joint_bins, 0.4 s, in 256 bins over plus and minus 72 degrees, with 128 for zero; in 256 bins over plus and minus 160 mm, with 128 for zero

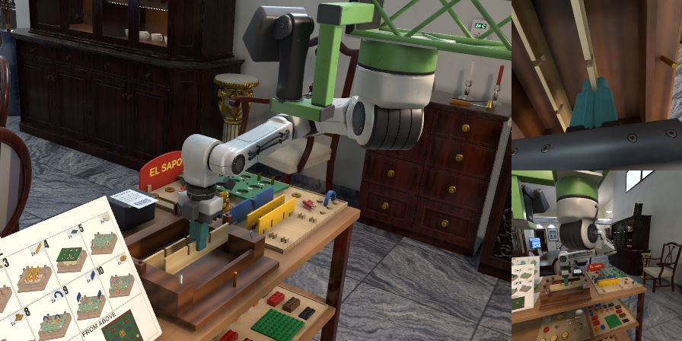R joints 48 78 -111 133 67 -83 -2, 705 78 94, 0 0 -100, -100 0 0, 5. Torso joints 479. Base. Camera 1 1022 720, 48 -81 -35, -84 -54 8

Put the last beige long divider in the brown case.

128 127 126 127 126 129 127 0 128 128 128 128
